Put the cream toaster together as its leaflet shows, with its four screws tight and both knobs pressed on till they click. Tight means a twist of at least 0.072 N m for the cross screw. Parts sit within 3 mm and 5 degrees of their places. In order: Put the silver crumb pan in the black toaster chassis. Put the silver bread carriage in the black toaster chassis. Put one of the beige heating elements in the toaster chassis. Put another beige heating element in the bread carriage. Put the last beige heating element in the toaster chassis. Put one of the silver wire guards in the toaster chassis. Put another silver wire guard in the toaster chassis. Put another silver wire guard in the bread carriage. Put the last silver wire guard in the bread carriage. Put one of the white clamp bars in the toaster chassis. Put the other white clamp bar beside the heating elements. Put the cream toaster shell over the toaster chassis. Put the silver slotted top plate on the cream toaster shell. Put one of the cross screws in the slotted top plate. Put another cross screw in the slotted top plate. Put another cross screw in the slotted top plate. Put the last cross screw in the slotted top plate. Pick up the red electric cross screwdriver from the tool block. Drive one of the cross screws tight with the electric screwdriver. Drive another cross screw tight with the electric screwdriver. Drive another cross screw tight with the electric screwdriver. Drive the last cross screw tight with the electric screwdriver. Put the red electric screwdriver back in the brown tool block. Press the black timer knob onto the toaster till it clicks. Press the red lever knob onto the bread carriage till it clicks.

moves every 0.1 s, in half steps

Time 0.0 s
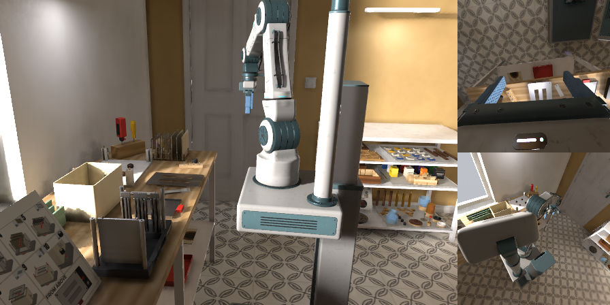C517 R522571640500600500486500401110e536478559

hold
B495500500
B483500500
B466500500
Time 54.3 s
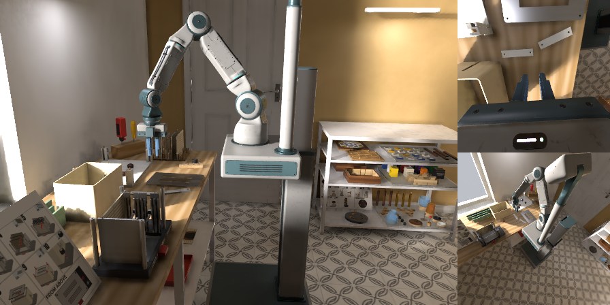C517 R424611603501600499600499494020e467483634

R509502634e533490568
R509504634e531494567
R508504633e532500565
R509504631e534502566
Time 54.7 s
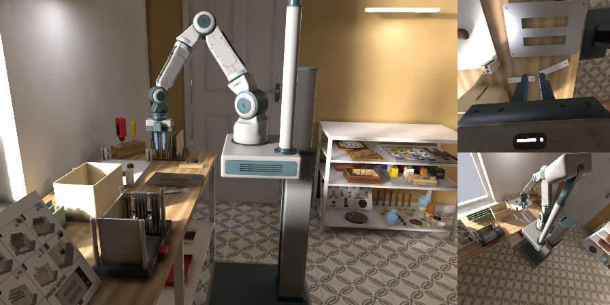C517 R426612627501600499600499494020e474482648

R511504632e534506566
R509504634e535508565
R509504634e533512564
R511502632e533516564
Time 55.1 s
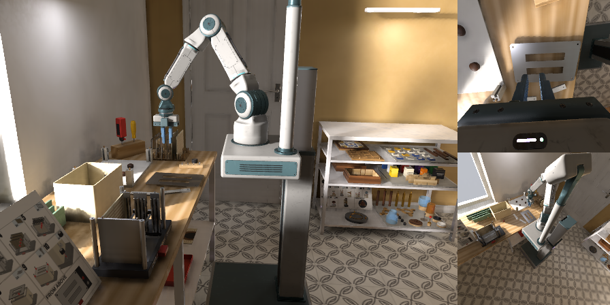C517 R428613657500600499600500494020e481484662

R509502631e533518564
R509504631
R508504633
R509504634
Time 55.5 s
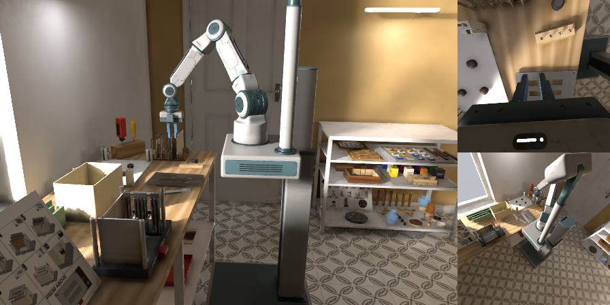C517 R430613684500600499600500494020e488488675

R511504632
R511504632
R509504631
R508504633
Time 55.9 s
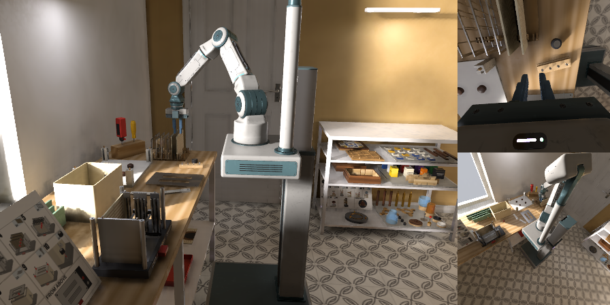C517 R432614708500600499600500494020e493496686

R509502631
R509502631
R509504624e514560549
R507504601
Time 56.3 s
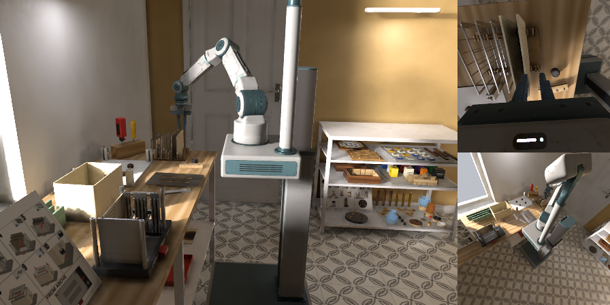C517 R434615738500600499600500494020e496507697

R507502575
R501500539
hold
R499500502
R500498500
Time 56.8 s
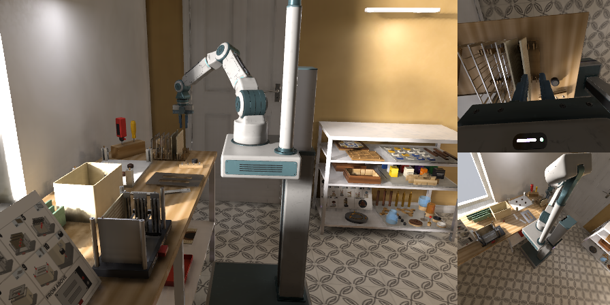C517 R434615745500600499600500494020e497513700

R497500501
R484512499
R471526501
R471536501
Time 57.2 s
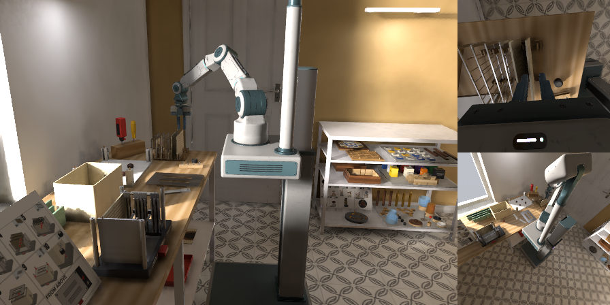C517 R431619745500600499600500494020e494515701

R483538501
R494536501
R500534500
R500522500
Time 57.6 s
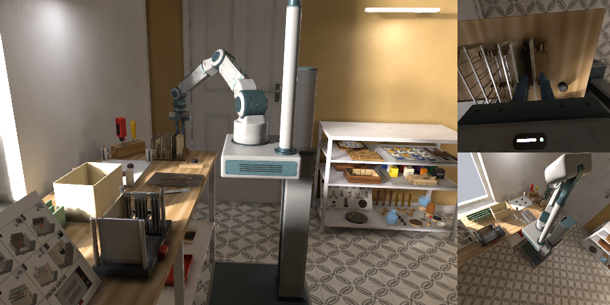C517 R429625745500600499600500494020e491521703

R500508500
hold
R500500500500500500480
R500500500
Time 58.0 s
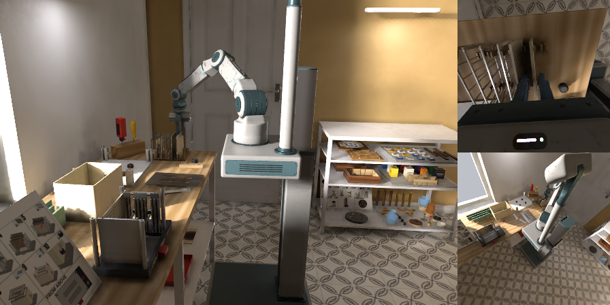C517 R429626745500600499600500494004e491521703

hold
hold
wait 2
R500476500
R500450500
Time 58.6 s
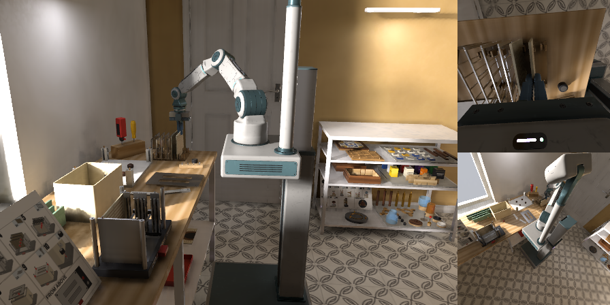C517 R429624746500600499600500494003e491520703

R500426500
R501418498
R499398497
R499380490
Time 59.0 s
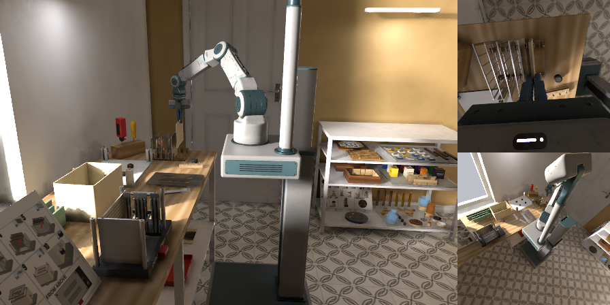C517 R429605745500600499600500494003e494511699

R500384460
R501404427e527426453
R501442394
R501472375
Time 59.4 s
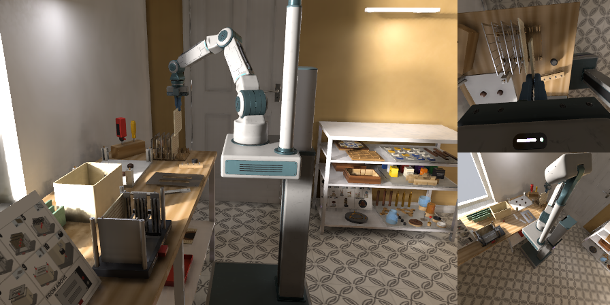C517 R430588729500600500600500494003e499497689

R500492362497500501500
R500494362
R500494365
R500494365497500498500
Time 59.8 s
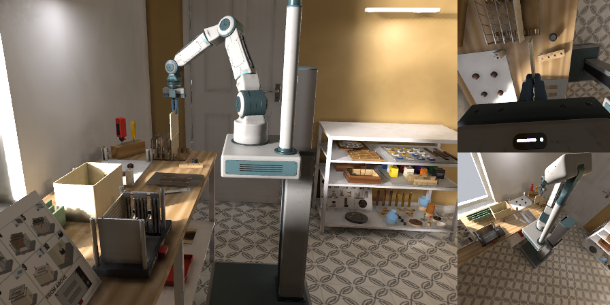C517 R429587701499600499600501494003e501484676

R500494365
R502494363
R502494363497500501500
R500494365e502472444
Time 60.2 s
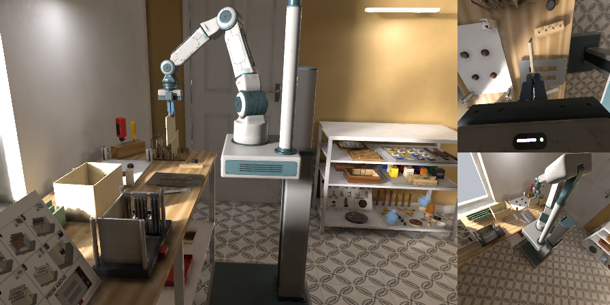C517 R430586677500600498600500493003e500476662

R500494365
R499494367
R500494365497498501500
R500492365
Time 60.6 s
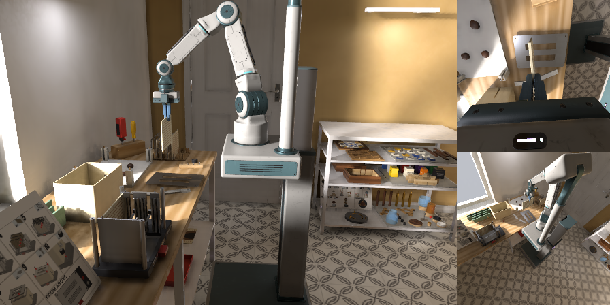C517 R430585646500600497600500494003e499472651

R500492365
R500494365
R500494365
R500494365497500501500
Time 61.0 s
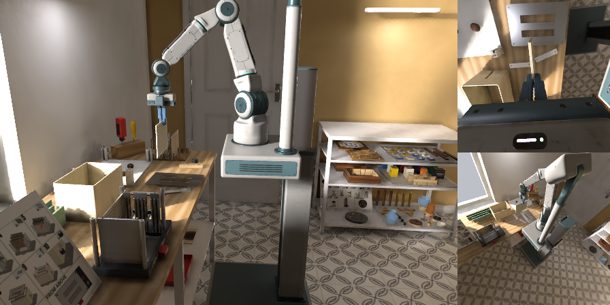C517 R430584618500600497600500494003e497470641

R500494365
R500494365
R500494365
R500494365497500501500
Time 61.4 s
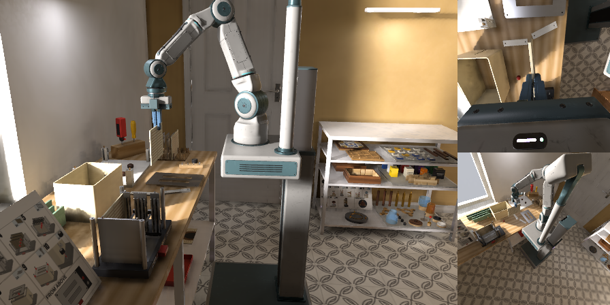C517 R430583591500600496600500494003e490471633

R500494365e446518470
R499494367e443522463
R498494366497498501500
R502494363
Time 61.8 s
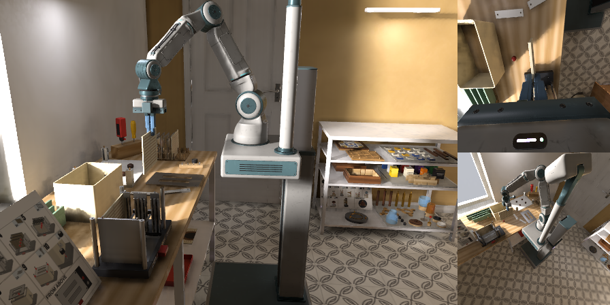C517 R430582563500600495600500495003e479475625

R502492363497500501500
R500492365
R500494365497500501500
R500494365
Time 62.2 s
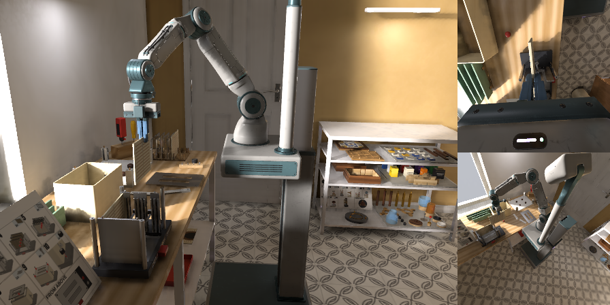C517 R430580536501600494600499495003e469482611

R500494365497500501500
R500494365
R502496366497500501500
R502498373
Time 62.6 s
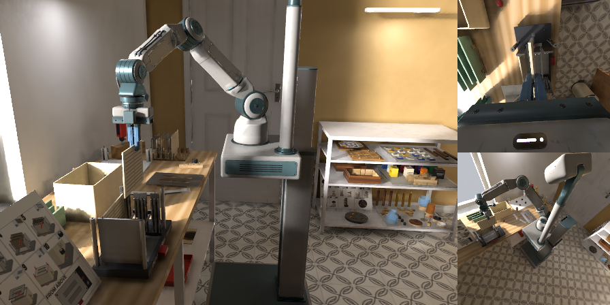C517 R431580508501600494600499495003e462492592

R502512404
R500522441
R500518474497500501500
hold
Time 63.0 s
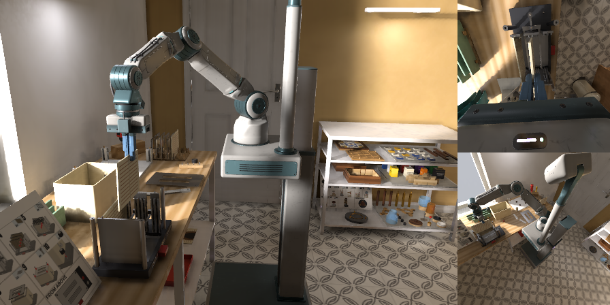C517 R431583497501600493600499495003e460500581

hold
hold
hold
hold
R499506502
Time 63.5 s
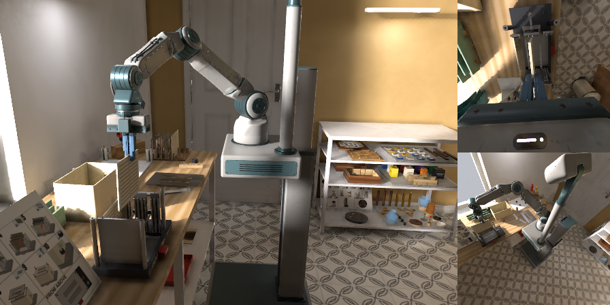C517 R431583497501600493600499495003e460500581

R499514502
R499518502
R501516503
R501514506e492506505
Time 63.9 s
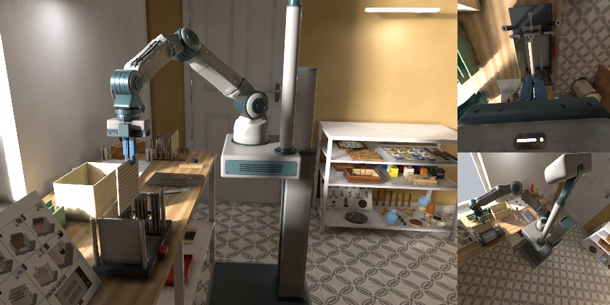C517 R431587497500600493600499495003e460501580

R500512507
R501510503503500499500
R501508498504500500500
R501510491507500500500
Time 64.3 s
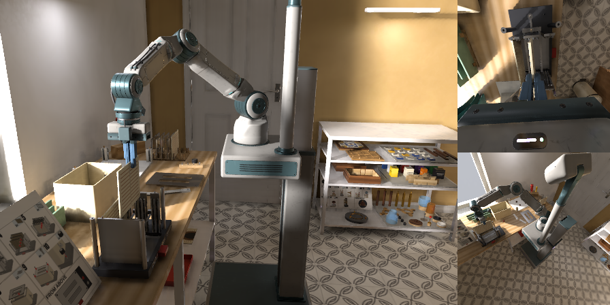C517 R431589498501600495600499495003e459503580

R499510490510500499500
R500512493
R502510494
R501508498502500501500
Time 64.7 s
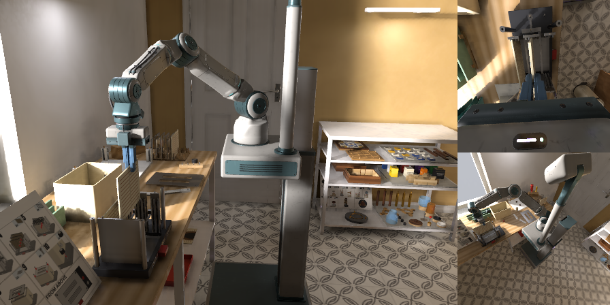C517 R431591496501600499600499495003e459506576

R498506499
R498506499500500500500
R500502500
hold
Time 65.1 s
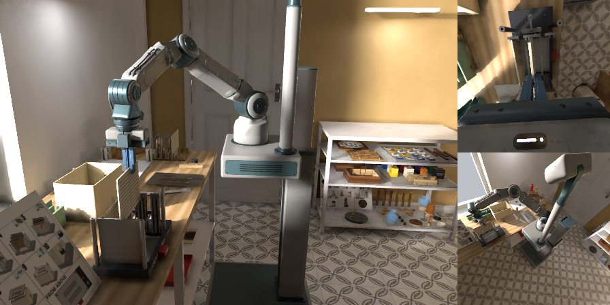C517 R431592496501600500600499495003e459507575

hold
R500498500
R500502500
R500524500
R500550500
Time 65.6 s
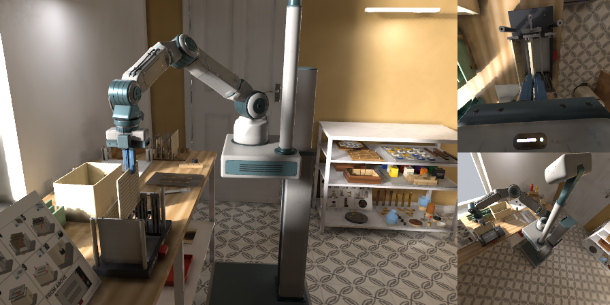C517 R431594496501600500600499495003e458507575

R500578500
R500592500
R500592500
R500582500
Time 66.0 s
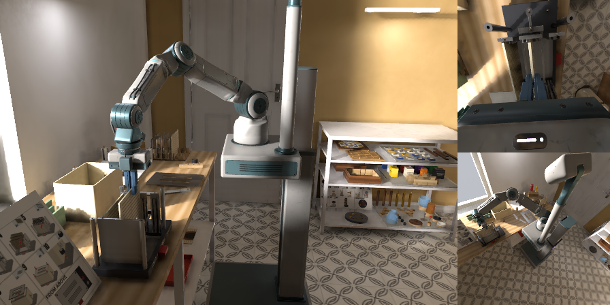C517 R431609496501600500600499495003e455514572

R500560500
R500540500
R500518500
R500506500
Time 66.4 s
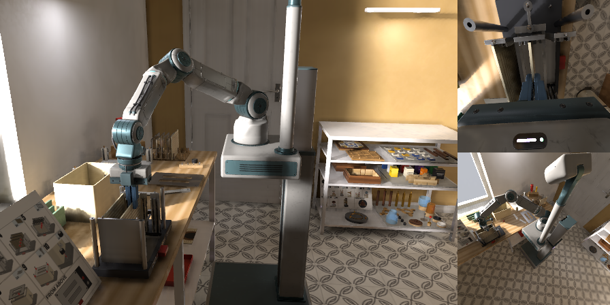C517 R431621496501600500600499495003e454519570

hold
hold
R500500500500500500514
R500500500500500500511
hold
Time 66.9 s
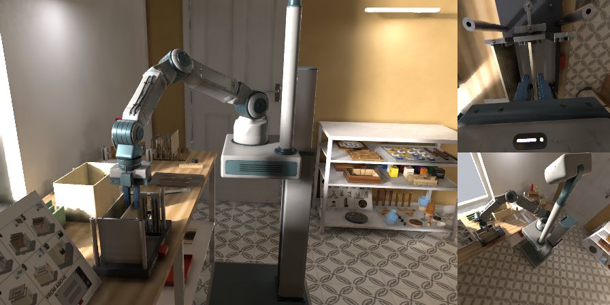C517 R431621496501600500600499495014e454519570

hold
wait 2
R501472503
R500448512500500500506e502470523
R499438549e498446551
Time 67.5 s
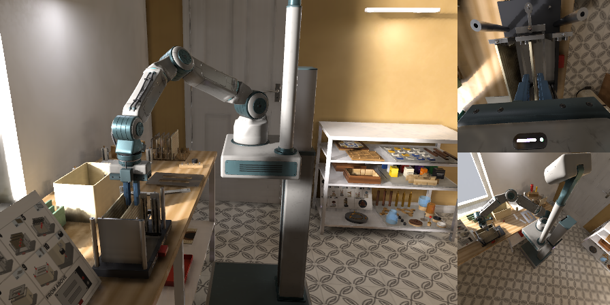C517 R431616496501600500600499495020e455516572

R499452592
R496470621
R497490631
R498500634
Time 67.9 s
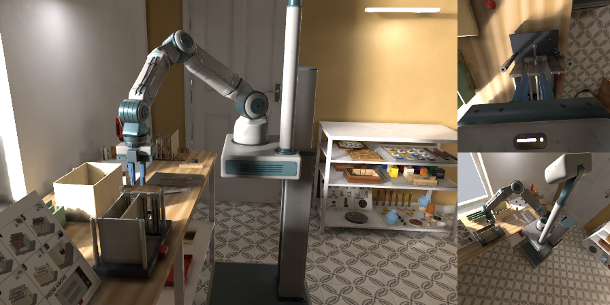C517 R430609518500600499600500495020e455502588

R498502634
R500502635
R500502635e513460587
R498504634
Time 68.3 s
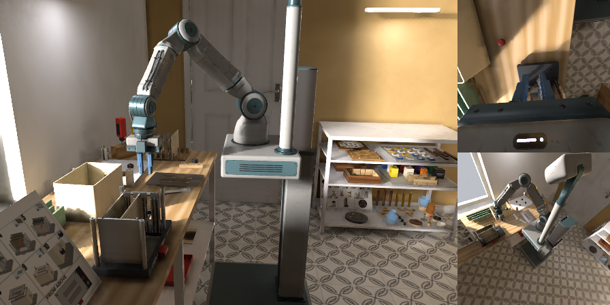C517 R430610545500600499600500495020e458492606

R498504634
R498504634
R499502632
R498502634
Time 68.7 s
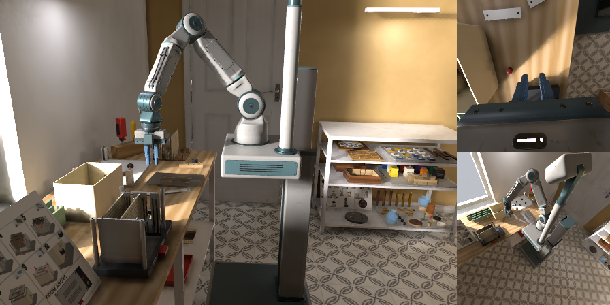C517 R430610569500600499600500495020e463486622

R498502634
R498504634
R499504632e528492575
R498504634
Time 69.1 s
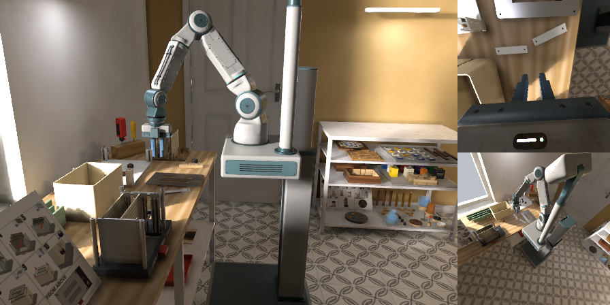C517 R429611600500600499600500495020e469482637

R498504634
R498504634
R499502632501502498500
R499502632
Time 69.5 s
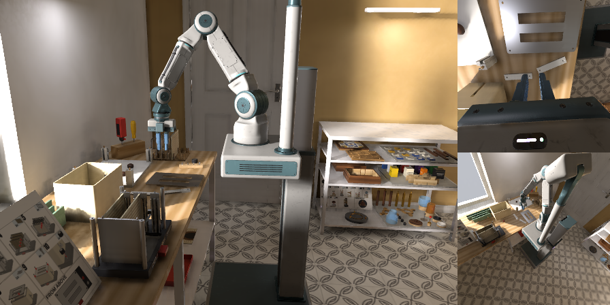C517 R429612623500600499600500495020e476482651

R498504634
R498504634
R499504632e534520569
R499504632e534524569
